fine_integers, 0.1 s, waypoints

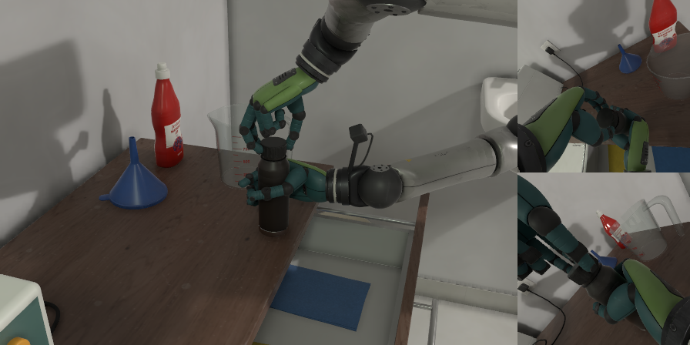R 628 168 892, 63 77 -12, 77 -64 -1, 13, tips 15 17 122, 22 53 126, 5 38 120, -12 44 120, -27 58 109. L 592 141 971, -1 1 -100, -87 -50 0, 35, tips 16 -23 124, 24 -73 125, 6 -73 125, -10 -43 56, -22 -42 51. Camera 230 917 1368, 40 -79 -47, -89 -45 -1
62758,16751,89192,-18123,-8455,-16027,1316,1467,1728,12242,2192,5306,12633,502,3783,12039,-1227,4425,12007,-2735,5816,10869,59185,14115,97108,-27141,15678,169,3483,1649,-2278,12406,2367,-7256,12547,592,-7265,12493,-1003,-4308,5600,-2194,-4177,5114

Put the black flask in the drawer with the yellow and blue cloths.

62728,16784,89171,-18208,-8486,-15935,0,1535,4075,11927,1871,2745,11380,517,3772,12090,-1217,4357,11993,-2681,5745,10837,59199,14086,96914,-25328,18645,83,2014,1905,-5549,11207,2146,-5480,12118,599,-5719,11979,-1013,-4333,5577,-2158,-4181,5127
